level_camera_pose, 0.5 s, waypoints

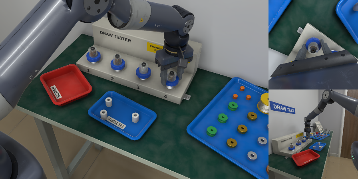R 126 657 700, 1 100 1, -90 1 -43, 49. Base. Camera 722, 0 71 70, 100 0 0
R532664425501600501410501457049 B500500500

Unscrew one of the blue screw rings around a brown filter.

R531664425501600500507500400045
